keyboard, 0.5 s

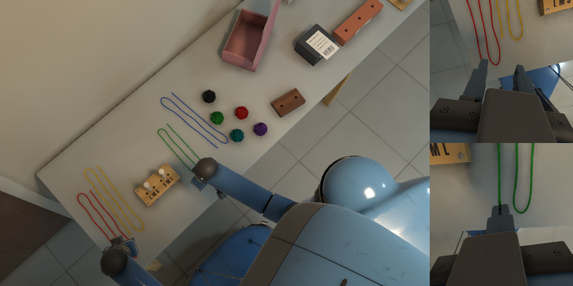R -45 1497 331, -8 99 7, 64 0 77, 2. L -294 1399 92, -9 96 26, 94 0 34, 42. Base. Camera 2366, 0 95 30, 100 0 0

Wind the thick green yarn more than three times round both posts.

R> a4 r122 s1 i6 q19 j12 x2 L> f1
